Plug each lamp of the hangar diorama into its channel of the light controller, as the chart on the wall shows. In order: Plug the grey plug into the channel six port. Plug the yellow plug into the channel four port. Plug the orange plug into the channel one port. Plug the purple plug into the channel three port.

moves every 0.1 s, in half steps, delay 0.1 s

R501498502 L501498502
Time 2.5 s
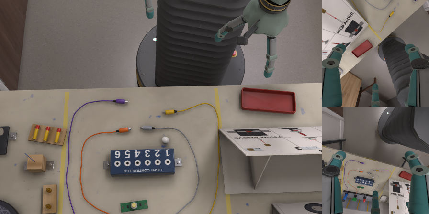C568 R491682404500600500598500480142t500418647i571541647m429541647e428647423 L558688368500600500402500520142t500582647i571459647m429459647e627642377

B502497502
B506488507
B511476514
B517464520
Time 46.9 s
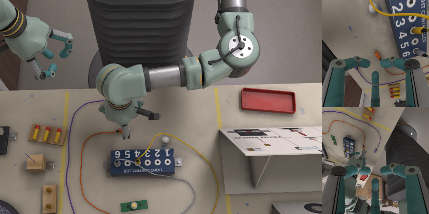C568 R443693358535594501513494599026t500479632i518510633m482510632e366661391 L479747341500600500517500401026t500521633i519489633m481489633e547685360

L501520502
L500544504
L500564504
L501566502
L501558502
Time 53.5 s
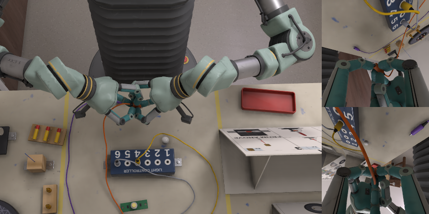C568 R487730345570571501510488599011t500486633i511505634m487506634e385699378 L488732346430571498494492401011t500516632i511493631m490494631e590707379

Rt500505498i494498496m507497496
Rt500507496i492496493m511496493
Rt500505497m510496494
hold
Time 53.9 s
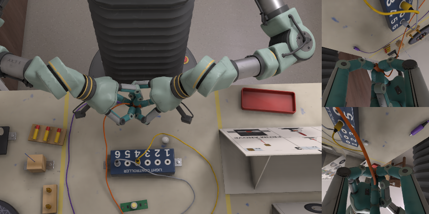C568 R488730345570571501510488599009t500488632i511505633m487506633e385699378 L488732346429571498494492401011t500516632i511494631m490494631e590707379

hold
hold
Rt500505497i491497494
R499496503
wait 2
Rt500509494i486494489m515493489 Lt500497498i499502499m500502499
Rt500514490i479490482m522490482 Lt500500499i500500501m501500500
Rt500517486i477488477m525487476 Lt500501500i501499500m499499500
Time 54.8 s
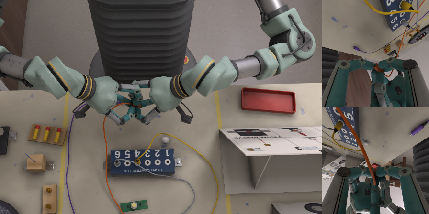C568 R487730345570571501510488599007t500489632i510504633m488506633e385699378 L488732346430571499494492401012t500517632i511493632m490493631e590707379

Rt500514490i480490482m522489481 Lt500503500i503499500m497499500
Rt500513491i481491483m521490482 Lt500504500i504498500m496499500
Lt500504500i504498500m496499500
R500498504 Lt500501500m496499500
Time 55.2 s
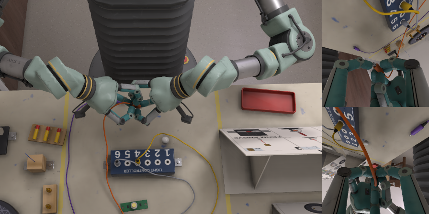C568 R487730345570571501510488599007t500490631i509505632m488506633e385699378 L488732346430571499494492401018t500520632i514492632m487491631e590707379

hold
hold
Lm497500501
hold
hold
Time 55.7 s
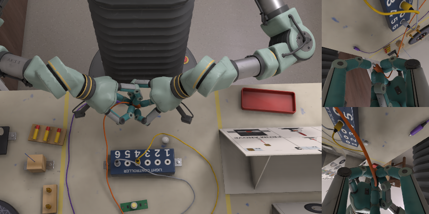C568 R487730345570571501510488599007t500490631i509505632m488506633e385699378 L488732346429571499494492401022t500520632i516491632m484490631e590707379

hold
hold
L496498502m499501501
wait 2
Rt500514489i479489481m524489479 Lm498501501
Rt500516487i477487478m526488475
Rt500518485i475486475m528487472
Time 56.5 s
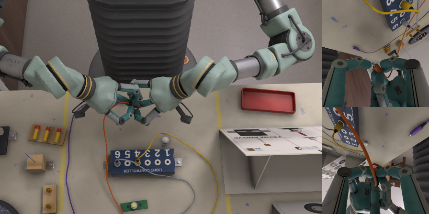C568 R487730345570571501510489599007t500490631i509505632m488506633e385699378 L488732346429571499494492401022t500520632i516491632m485490631e590707379

L502496504m498502501
L515492504
R503498501 L533482504
R510498493499500507500t500515488i479488480m525489477 L555464507500498496500
R518500482500500518500t500513490i481489483m524490480 L568444511503494492500
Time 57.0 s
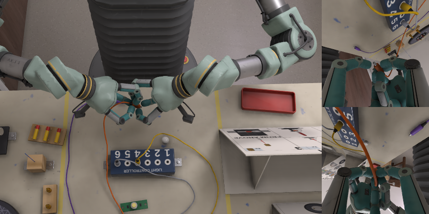C568 R487730345570571501510489599007t500490631i509505633m487506633e386699377 L491731346430571498494492401023t500520632i516491632m483491633e594705381

R532502471498500528500m523490480 L565422519507490483500
R539504461498500537500t500512491i482490484m523491481 L557406525510486475500m501501499
R542504455497500539500 L545394532514482469500i502499500m500498499
R541504453498500541500 L541394533515482466500m499498500
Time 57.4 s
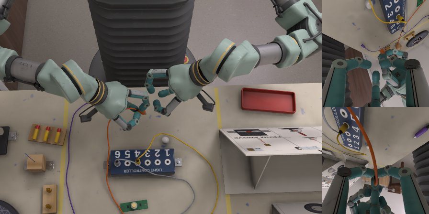C568 R493731339557582501511491599007t500490632i509505633m488506633e399690367 L503717349438579497500496400022t500520632i516491632m483492632e599690379

R542504455498500541500 L544398534514482469500i502499501
R542504455498502541500 L555408535512484470500m499499501
R542504455498502541500 L577428534510486475500
R544506454498500541500t500513490i481489483m524490479 L594448532508490480500
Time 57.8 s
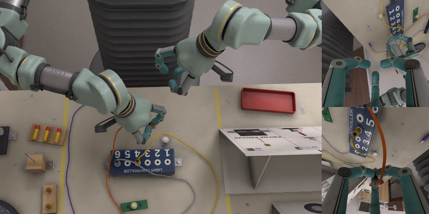C568 R500733330534594501514494599007t500490631i509505633m488506633e419679359 L513700355455589497512503401025t500520632i518490632m482490632e601671378

R543510452498500541500t500515488i478488480m526489476 L604466529506492486500
R544518449497500539500t500513490i481489483m524490479 L604476527505494488500
R534530447496500533500t500515488i478488480m526489476 L589484523505496491500
R524540450497500526500t500517486i476487477m528488473 L566488517504496494500
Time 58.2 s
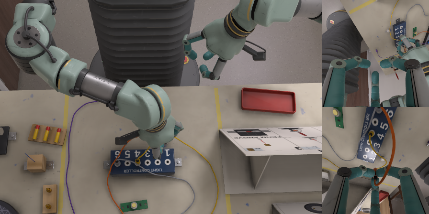C568 R506735321512599501514498599007t500490631i509505633m488506633e438673357 L530694359463593498517505402025t500520632i518489632m482490633e610666386

R512540461t500518485i475486475m528487471 L534492510
R504532476498500505500
R496518488498500501500
Rt500514489i479488481m526489477
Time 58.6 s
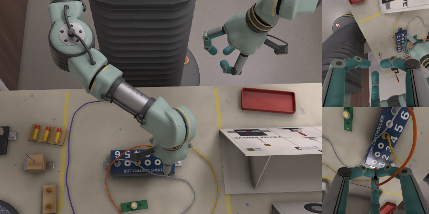C568 R510743313500600500514500599007t500490631i509506633m488506633e456675359 L539693361465594499519506402025t500520632i518489632m482490633e615665392

Rt500512491i482490485m523491481
L500498504
hold
hold
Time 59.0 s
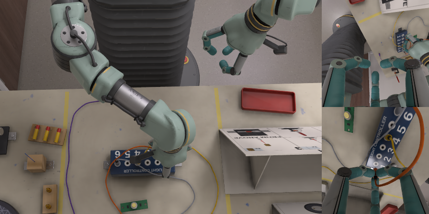C568 R510744313500600500514500599007t500490632i509505633m488506633e456675359 L539693361466594499519506402025t500520632i518489632m482490633e615665392

hold
R495498504 L494496501
R493498504
hold
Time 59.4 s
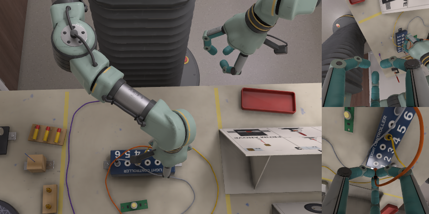C568 R510744313500600500514500599007t500490632i509505633m488506633e456675359 L539693361466594499519506402025t500520632i518489632m482490633e615665392

R495496504
hold
Rm524491480
hold
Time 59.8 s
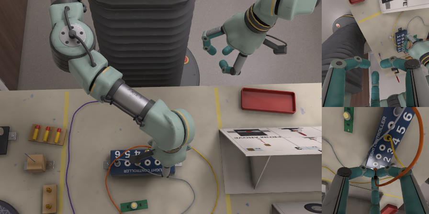C568 R509744313500600500514500599007t500490632i509505633m488506633e455675359 L539693361466594499519506402025t500520632i518489632m482490633e615665392

R497504504
R498518505502500499500
R498526505
R500524504
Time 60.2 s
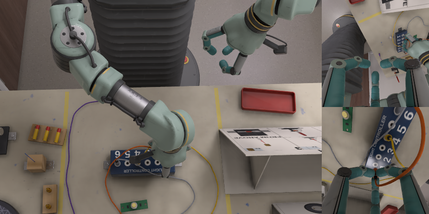C568 R509747313500600501514499599007t500490632i509505633m488507633e456677359 L538693361466594499519506402025t500520632i518489632m482490633e615665392

R499520503
R497518504
R497512504
hold
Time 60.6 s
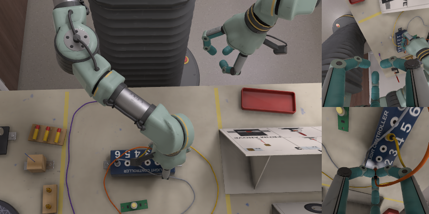C568 R509750313500600501514499599007t500490631i509505633m488507633e457679359 L539693361466594499519506402025t500520632i518489632m482490633e615665392

R497502504t500514489i479489482m525490477
Rt500516488i477488479m527488474
Rt500517486i475486476m528487471
hold
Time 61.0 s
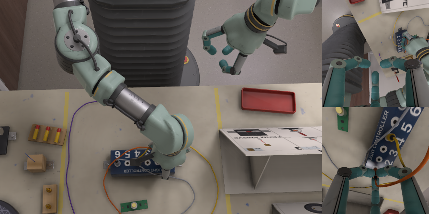C568 R509750313500600501514499599007t500490631i509506633m488507633e457680359 L539693361466594499519506402025t500520632i518489632m482490633e615665392

R497504504
R497512504
R497520504
R496526502
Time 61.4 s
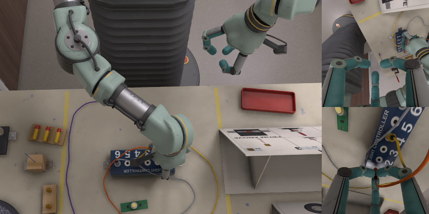C568 R509751313500600501514499599007t500490631i509506633m488507633e457680359 L538693361466594499519506402025t500520632i518489632m482490633e615665392

R496526502
Rt500518485i475485473m527484473
hold
hold
hold
